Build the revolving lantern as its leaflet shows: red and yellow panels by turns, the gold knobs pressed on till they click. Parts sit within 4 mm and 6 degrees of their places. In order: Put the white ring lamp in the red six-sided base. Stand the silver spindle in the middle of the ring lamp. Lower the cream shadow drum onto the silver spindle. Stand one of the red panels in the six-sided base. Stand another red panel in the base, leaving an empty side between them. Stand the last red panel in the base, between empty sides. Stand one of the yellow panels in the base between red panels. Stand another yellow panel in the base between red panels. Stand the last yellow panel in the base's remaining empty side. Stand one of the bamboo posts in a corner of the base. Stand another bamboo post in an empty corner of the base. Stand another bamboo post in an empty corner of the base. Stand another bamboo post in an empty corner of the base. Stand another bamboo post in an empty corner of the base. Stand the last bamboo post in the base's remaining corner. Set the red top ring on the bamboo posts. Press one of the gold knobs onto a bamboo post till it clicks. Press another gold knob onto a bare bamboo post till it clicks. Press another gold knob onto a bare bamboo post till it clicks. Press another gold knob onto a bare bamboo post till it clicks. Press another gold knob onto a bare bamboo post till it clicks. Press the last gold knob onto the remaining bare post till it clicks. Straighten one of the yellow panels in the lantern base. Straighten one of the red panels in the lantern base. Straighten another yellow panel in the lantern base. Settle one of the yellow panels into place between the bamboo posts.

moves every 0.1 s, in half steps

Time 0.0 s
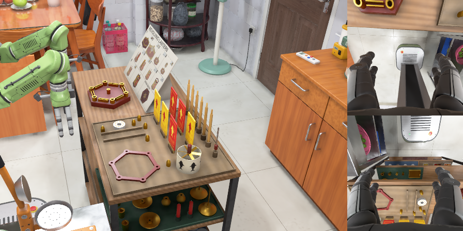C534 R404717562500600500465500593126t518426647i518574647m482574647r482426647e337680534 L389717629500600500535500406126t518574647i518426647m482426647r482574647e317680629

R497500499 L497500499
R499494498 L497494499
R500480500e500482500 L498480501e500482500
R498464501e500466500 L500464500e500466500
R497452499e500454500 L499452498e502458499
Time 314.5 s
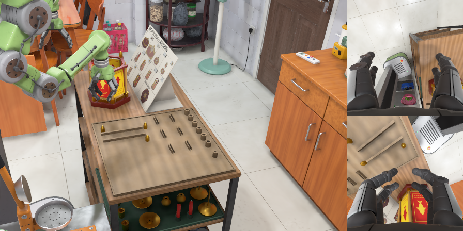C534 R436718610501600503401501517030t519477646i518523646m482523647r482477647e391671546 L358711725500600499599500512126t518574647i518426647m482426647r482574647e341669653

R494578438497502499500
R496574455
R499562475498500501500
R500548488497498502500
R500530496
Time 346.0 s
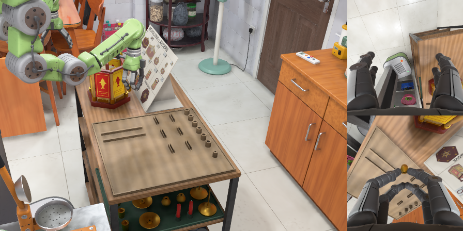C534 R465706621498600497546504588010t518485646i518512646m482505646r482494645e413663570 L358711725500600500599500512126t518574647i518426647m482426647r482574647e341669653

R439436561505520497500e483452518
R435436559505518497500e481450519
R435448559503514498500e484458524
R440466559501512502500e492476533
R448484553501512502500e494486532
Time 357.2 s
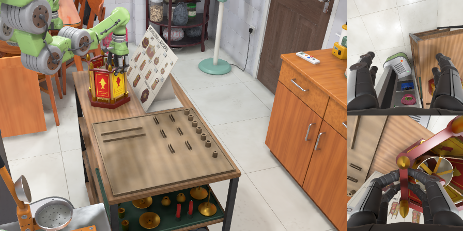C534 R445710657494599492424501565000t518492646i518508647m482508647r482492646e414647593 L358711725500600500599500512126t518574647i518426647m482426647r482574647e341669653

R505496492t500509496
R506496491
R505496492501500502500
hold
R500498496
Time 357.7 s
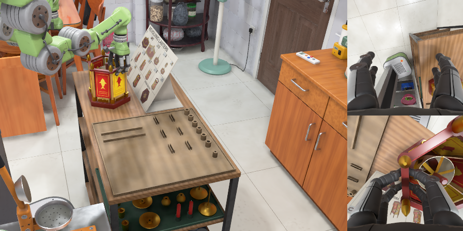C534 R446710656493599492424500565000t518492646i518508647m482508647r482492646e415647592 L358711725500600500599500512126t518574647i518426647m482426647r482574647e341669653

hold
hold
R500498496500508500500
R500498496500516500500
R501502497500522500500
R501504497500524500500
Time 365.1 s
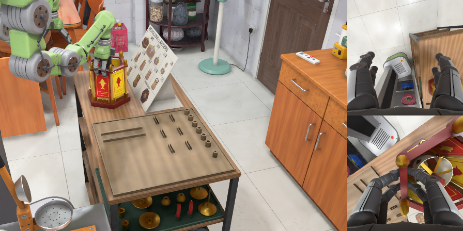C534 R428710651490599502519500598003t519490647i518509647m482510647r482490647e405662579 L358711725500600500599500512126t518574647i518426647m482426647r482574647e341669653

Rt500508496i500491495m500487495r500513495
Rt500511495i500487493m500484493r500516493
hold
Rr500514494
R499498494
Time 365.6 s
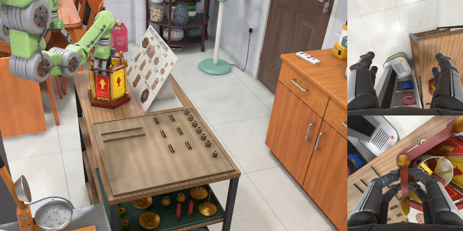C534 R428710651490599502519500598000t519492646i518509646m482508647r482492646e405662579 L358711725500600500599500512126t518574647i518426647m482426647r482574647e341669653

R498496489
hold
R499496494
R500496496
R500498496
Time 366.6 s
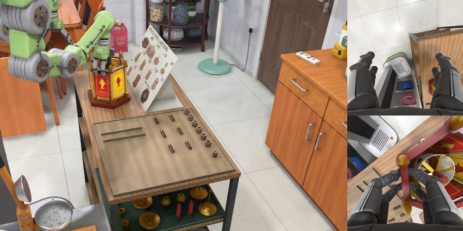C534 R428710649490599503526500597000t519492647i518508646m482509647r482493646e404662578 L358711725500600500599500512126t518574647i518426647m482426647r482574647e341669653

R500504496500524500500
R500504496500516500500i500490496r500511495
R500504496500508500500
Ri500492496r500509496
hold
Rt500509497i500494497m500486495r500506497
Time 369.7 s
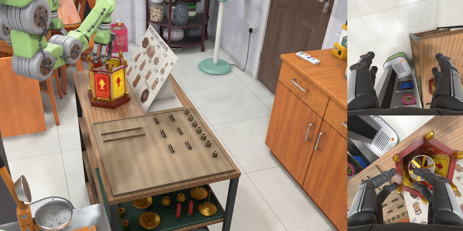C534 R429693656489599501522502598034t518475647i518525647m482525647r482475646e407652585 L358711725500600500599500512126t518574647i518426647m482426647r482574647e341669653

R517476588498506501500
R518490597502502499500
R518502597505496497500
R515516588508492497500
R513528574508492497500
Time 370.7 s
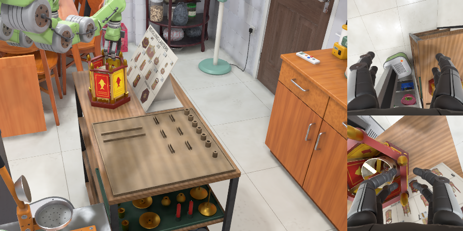C534 R435706688490599501518501598034t518475647i518525647m482525647r482475646e415643614 L358711725500600500599500512126t518574647i518426647m482426647r482574647e341669653

R501540497
R500522496
R498506497
hold
hold
Rt500503500i500497500m500496500r500502500
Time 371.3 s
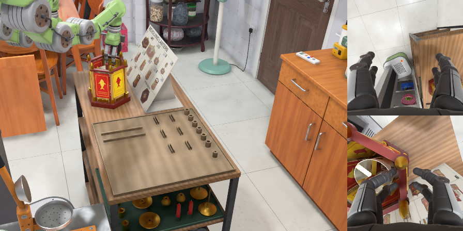C534 R435710688490599502518500598034t518475647i518525647m482525647r482475646e415645613 L358711725500600500599500512126t518574647i518426647m482426647r482574647e341669653

R500498496t500505500i500495500m500494500r500504500
Rt500505500r500504500
Rt500505500i500495500m500494500r500504500
Rt500505500i500495500m500494500r500504500
Rt500505500i500495500m500494500r500504500
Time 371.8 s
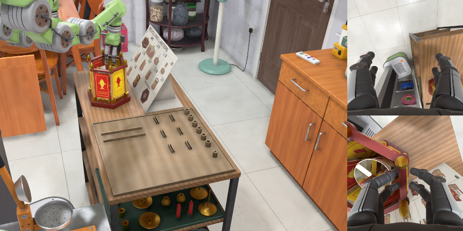C534 R435710688490599502518500598019t518483647i518518647m482517647r482481646e415645613 L358711725500600500599500512126t518574647i518426647m482426647r482574647e341669653

Rt500505500i500495500m500494499r500504500
Rt500505500i500495500m500494499r500504500
Rt500505500i500495500m500494500r500504500
Rt500505500i500495500r500504500
Rt500505500i500495500m500495500r500504500
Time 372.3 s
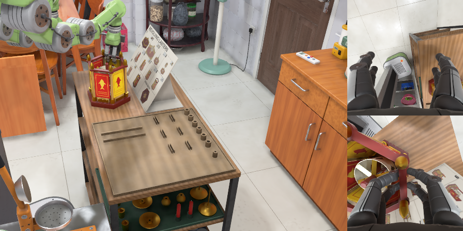C534 R435710688490599502518500598006t518490647i518511647m482509647r482486646e415645613 L358711725500600500599500512126t518574647i518426647m482426647r482574647e341669653

Rt500505500i500495500m500495500r500504500
Rt500500499i500495500m500499500r500504501
Ri500500499m500500499r500504500
Rt500500499i500500499r500505500
Rt500505499i500494498m500493498r500504498
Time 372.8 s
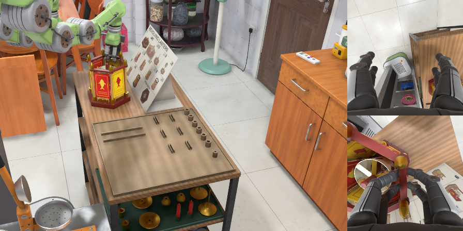C534 R435710688490599502518500598004t518490647i518510647m482509647r482491647e415645613 L358711725500600500599500512126t518574647i518426647m482426647r482574647e341669653

Rt500509498i500488496m500488496r500508496
Rt500511495i500484493m500483492r500513493
Rt500511495m500485493
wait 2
R499496494
R497496492
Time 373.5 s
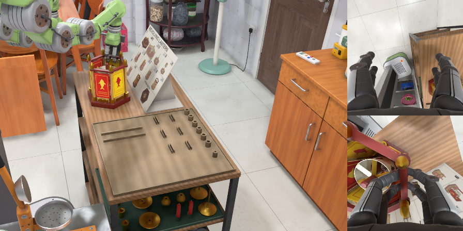C534 R435710688490599502518500598000t518492647i518508647m482507647r482491646e415646613 L358711725500600500599500512126t518574647i518426647m482426647r482574647e341669653

R497496492
R499496494
R500496496
hold
hold
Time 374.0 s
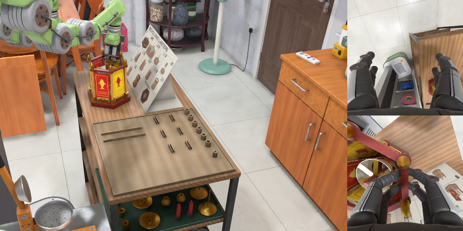C534 R435710687490599502518500598000t518492647i518508647m482507647r482491646e415646613 L358711725500600500599500512126t518574647i518426647m482426647r482574647e341669653

R500498496500508500500
R500498496500516500500
R500500496500522500500
R500504496500526500500i500487494r500511495
R500504496500518500500m500483492r500509496
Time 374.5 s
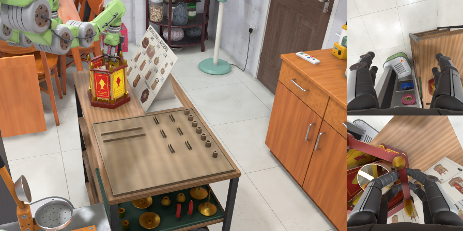C534 R435710687490599504534500594000t518490647i518505646m482510647r482494645e415647612 L358711725500600500599500512126t518574647i518426647m482426647r482574647e341669653

Ri500489495m500482492r500507497
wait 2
Rt500507498i500495498m500490497r500503499
Rt500499500i500499500m500499500r500501500
Ri500501500m500501500r500499500
Rt500499500i500502500m500501500r500498500
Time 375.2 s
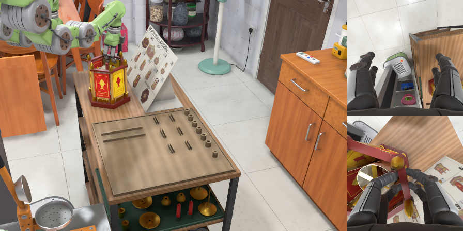C534 R435710687490599504535500594003t518487648i518506647m482512648r482493646e415648612 L358711725500600500599500512126t518574647i518426647m482426647r482574647e341669653

Rt500499499i500503499m500502499r500498499
Rt500498499m500502499r500497499
Rt500492499i500510500m500508499r500491501
Rt501492499i500512501m500509499r500489501
Ri500511501
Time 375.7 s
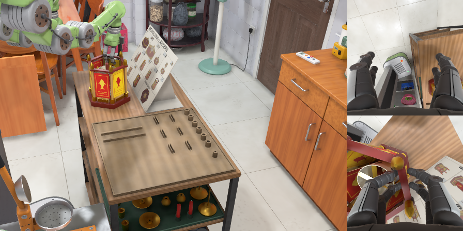C534 R435710687490599504535500594019t518480647i518515646m482518647r482485646e415648612 L358711725500600500599500512126t518574647i518426647m482426647r482574647e341669653

Rm500503500r500494501
hold
Rt500501500
hold
hold
R498496497500490500500t500494501i500506500m500506500r500494500
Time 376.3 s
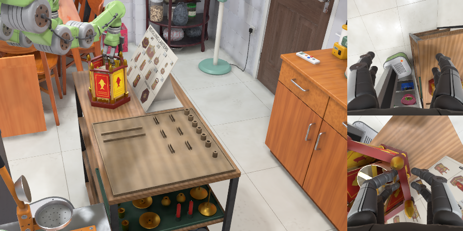C534 R435710687490599503534500594026t519479646i518521647m482521647r482479647e415648612 L358711725500600500599500512126t518574647i518426647m482426647r482574647e341669653

R498494497500480500500t500488501i500512500m500511500r500488500
R500492496502478499500t500484500i500516500m500516500r500484500
R500490496502480499500t500483500i500518500m500518500r500482500
R500476496500486500500t500485500i500516500m500516500r500484500
R498462497t500490500e501474506
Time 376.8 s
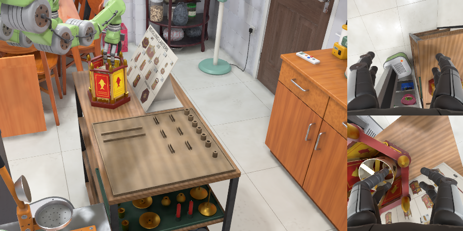C534 R435706687490599502518500598072t519456647i518543647m482543647r482457647e415646612 L358711725500600500599500512126t518574647i518426647m482426647r482574647e341669653

R498448497500500500500
R493442493500502500500
R475436487502504496500
R454434479503506493500
R435430472502510492500
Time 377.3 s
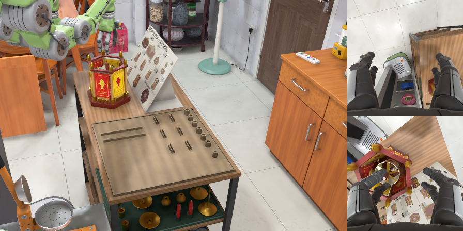C534 R430692685493600505521497598078t519453647i518547647m482546647r482454647e411644609 L358711726500600499599500512126t518574647i518426647m482426647r482574647e341669653

R424430469500514493500
R420436474497518495500
R423444482492518495500
R433460490492514498500e467458504
R444480497492512498500e472464504
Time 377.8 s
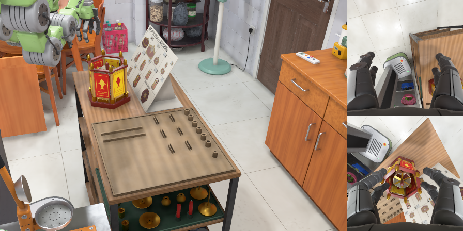C534 R410677680499600503534497594078t519453647i518547647m482546647r482453647e400639605 L358711725500600500599500512126t518574647i518426647m482426647r482574647e341669653

R461504498494508499500e483488506
R479520497496504498500e489506505
R491520494
R497512495
R498506497
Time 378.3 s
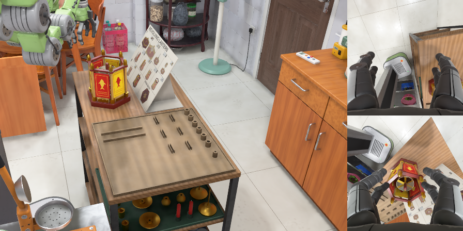C534 R405680680500600500538500592078t519453647i518547647m482546647r482453647e397639605 L358711725500600500599500512126t518574647i518426647m482426647r482574647e341669653

R498504497
hold
hold
hold
hold
R503494493503496501500t500506500i500495500m500495500r500505500
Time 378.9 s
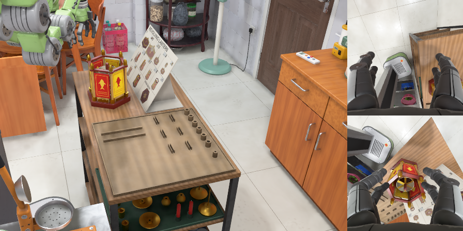C534 R405680680500600500538500593078t519453647i518547647m482546647r482454647e397639605 L358711725500600499599500512126t518574647i518426647m482426647r482574647e341669653

R508488486504490500500t500511500i500489500m500490500r500511500
R516484473504480500500t500511500i500489500m500489500r500511500
R524482464503472501500t500511500i500488500m500488500r500512500
R532480461501468502500t500512500i500488500m500488500r500512500
R535478462501466502500t500502499i500497499m500497499r500503499
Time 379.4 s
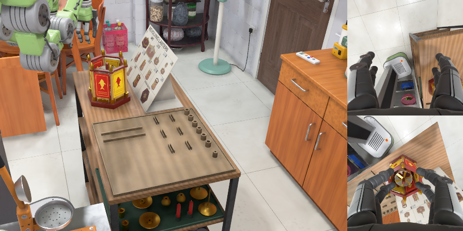C534 R411676672499600504516496599044t519471647i518530647m482530647r482470647e399639598 L358711725500600499599500512126t518574647i518426647m482426647r482574647e341669653

R539480464498464501500t500507498i500491498m500491498r500509498
R539484468498464501500t500504500i500496500m500495500r500504500
R538486474498466501500t500503500i500496500m500496500r500504500
R540490477497466502500t500505499i500492498m500492498r500508498
R542494481497466502500t500501500i500499500m500498500r500502500
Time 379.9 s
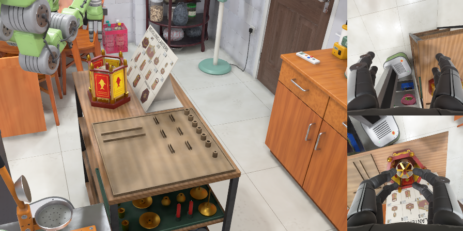C534 R422672666496600502482497598030t519476646i518522645m482522645r482478645e404634594 L358711725500600499599500512126t518574647i518426647m482426647r482574647e341669653

R543502482497464499500t500500501m500501501r500499501
R546510483497464499500t500498501
R546520483497466502500
R547532480497466502500m500501500
R547546478497466502500
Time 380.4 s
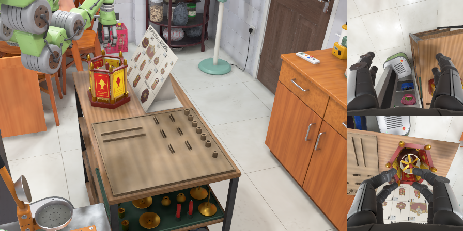C534 R435678662495600498451499587034t519475647i518524646m482525647r482475647e409632593 L358711725500600500599500512126t518574647i518426647m482426647r482574647e341669653

R546558476498466504500
R543568475499466503500
R535570476498466501500
R525566480498470501500
R513554487498478501500
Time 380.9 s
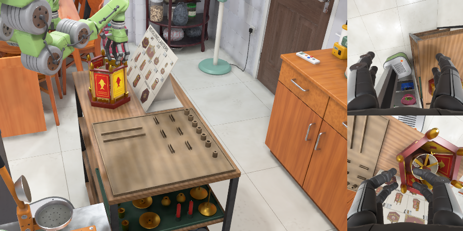C534 R445696657493599493428500569034t519475647i518524646m482525647r482475647e414639592 L358711725500600500599500512126t518574647i518426647m482426647r482574647e341669653

R505546492498486501500
R498542497500492500500
R499544498
R499542498
R500536496
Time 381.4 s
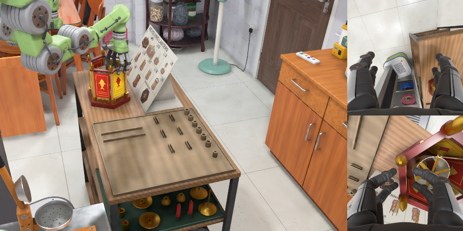C534 R445707657493599492424500565034t519475647i518524646m482525647r482475647e414645592 L358711725500600500599500512126t518574647i518426647m482426647r482574647e341669653

R500520496
hold
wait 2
Rt500505500i500496500m500495500r500505500
hold
Rt500505500i500496500m500495500r500506500
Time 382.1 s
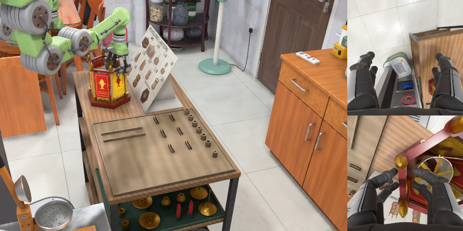C534 R445710657493599492424500565028t519479647i518522646m482522647r482478647e414647592 L358711725500600500599500512126t518574647i518426647m482426647r482574647e341669653

Rt500505500i500496500m500495500r500506500
Rt500505500i500496500m500495500r500506500
Rt500505500i500496500m500495500r500506500
Rt500505500i500496500m500494500r500506500
Rt500505500i500496501m500494500r500506500
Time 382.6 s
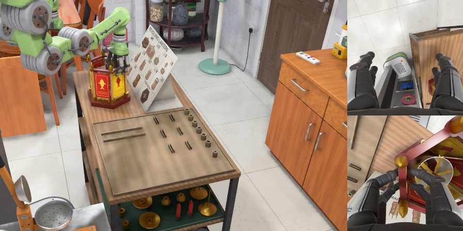C534 R445710657493599492424500565015t519486647i518516646m482515647r482487647e414647592 L358711725500600500599500512126t518574647i518426647m482426647r482574647e341669653

Rt500505500i500496501m500494500r500506500
Rt500505500i500495500m500494500r500506500
Rt500505500i500494500m500494500r500506500
Rt500505500i500494499m500499499r500501499
Rt500500499i500494500
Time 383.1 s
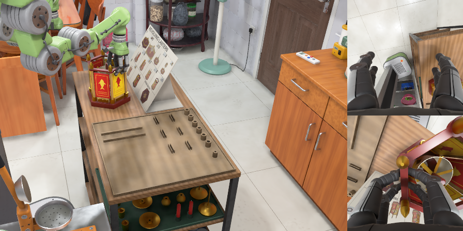C534 R445710657493599492424500565003t519492647i518511647m482510648r482492648e414647592 L358711725500600500599500512126t518574647i518426647m482426647r482574647e341669653

Rt500503498i500495498m500492497r500508497
Rt500507496i500491495m500486495r500513495
R503498493t500511495i500488493m500484493r500517492
R505498492r500516493
R503496493t500509496i500487494
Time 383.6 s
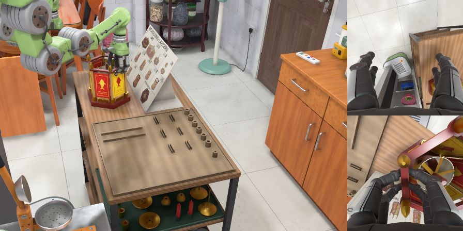C534 R445710656493599492424500565000t519493646i518509646m482509647r482493647e414647592 L358711726500600500599500512126t518574647i518426647m482426647r482574647e341669653

hold
hold
hold
hold
R500498496500508500500
R500498496500516500500
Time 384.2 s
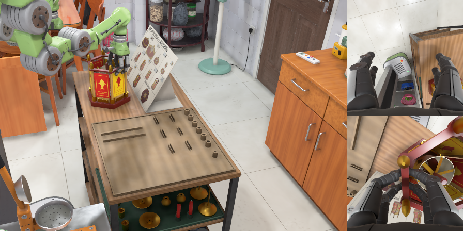C534 R446710656493599493426500567000t519493646i518509646m482509647r482493647e414647591 L358711725500600499599500512126t518574647i518426647m482426647r482574647e341669653

R500502496500522500500
R501504497500524500500
R501504497500518500500i500490495r500512494
hold
Ri500491496m500481492r500510495
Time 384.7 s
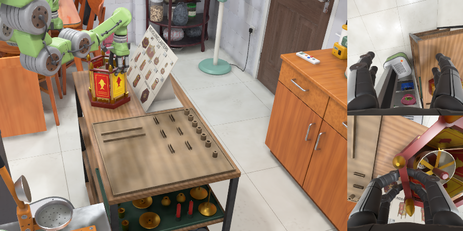C534 R446710656492599494436500577000t518491647i518507646m482512648r482496646e415648591 L358711725500600500599500512126t518574647i518426647m482426647r482574647e341669653

hold
Rt500509497i500494498m500485495r500507497
Rt500503499i500498499m500495499r500502499
Rt500499500i500501500m500501500r500499500
Rt500499500r500499500
Rt500498500i500502500m500501500r500498500
Rt500498500i500502500m500502500r500498500
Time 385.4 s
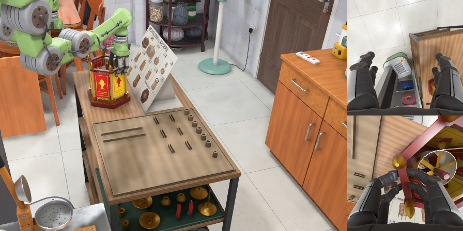C534 R446710656492599493437500577005t518488647i518509646m482514648r482494647e415648591 L358711725500600500599500512126t518574647i518426647m482426647r482574647e341669653

Rt500495499i500506500m500505499r500493500
Rt500490499i500511500m500509498r500486500
Rt500492500m500506499r500487500
hold
Ri500503501
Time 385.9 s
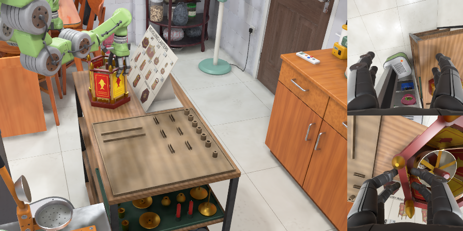C534 R446710656492599494437500578025t518479647i518520646m482522647r482481647e415648591 L358711725500600500599500512126t518574647i518426647m482426647r482574647e341669653

Rm500499500
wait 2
R498496497500490500500t500495500i500505500m500505500r500495500
R498494497500480500500t500490500i500511500m500511500r500489500
R498492497500476500500t500485500i500515500m500516500r500484500
R500490496500478500500t500483500i500518500m500518500r500482500
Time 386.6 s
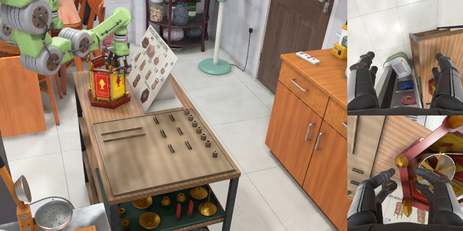C534 R446710656493599493428500570045t518469647i518530647m482530647r482470647e414647592 L358711725500600500599500512126t518574647i518426647m482426647r482574647e341669653

R501478497500486500500t500484500i500517500m500517500r500483500
R499464498
R498450497502500499500t500495499
R497444495503502498500e496472493
R484442486510502494500e480482472
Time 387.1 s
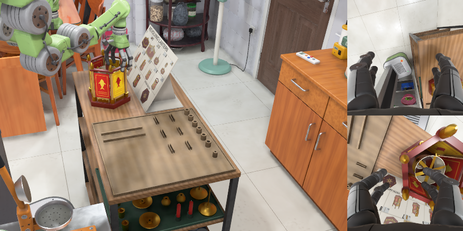C534 R446701656494600493424500565077t518453647i518546647m482546647r482454647e414642591 L358711726500600499599500512126t518574647i518426647m482426647r482574647e341669653

R466444476514500489500e464502450
R442450461516496488500e450522435
R425456448514490489500
R414468445514484489500
R411478447514480489500
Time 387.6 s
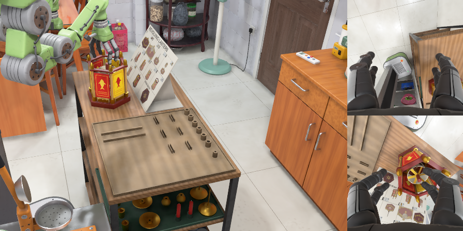C534 R433687647504600508421498562078t518453646i518547647m482547647r482453647e401648571 L358711725500600499599500512126t518574647i518426647m482426647r482574647e341669653

R417486453513480490500
R427490463510484494500
R448496473502488496500
R469502484494492501500
R486506492
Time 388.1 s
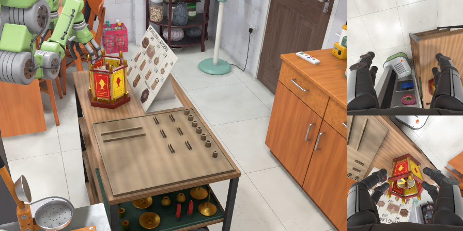C534 R414684638509598517413500549078t518453646i518547647m482547647r482453647e394654558 L358711725500600500599500512126t518574647i518426647m482426647r482574647e341669653

R495508496497498502500
R498506497
R498504497
hold
hold
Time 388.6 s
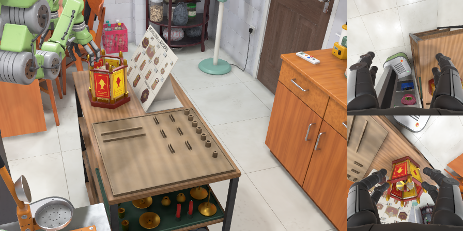C534 R413686638508599515412500548078t518453646i518547647m482547647r482453647e394655558 L358711725500600500599500512126t518574647i518426647m482426647r482574647e341670653

R501500497
R501500497
hold
hold
R511494503500502500500t500506501i500495500m500495500r500505500 L498500497
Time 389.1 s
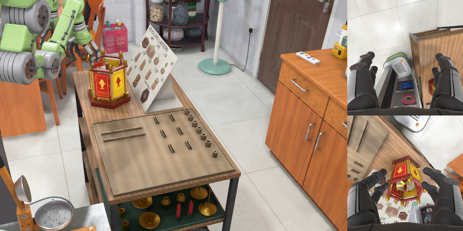C534 R414686638508599515412500548078t518453646i518547647m482547647r482454647e394655559 L358711725500600500599500512126t518574647i518426647m482426647r482574647e341670653

R528488511500504500500t500512501i500490500m500490500r500511500e509500525
R548484520495508503500t500512500i500489500m500489500r500512500e521496548
R567484529492510505500t500511500i500488500m500488500r500512500e532486567
R579488536488512507500t500511500i500488500m500488500r500512500e545474576 L502498499
R584504537485514510500t500505500i500489500m500489500r500505500
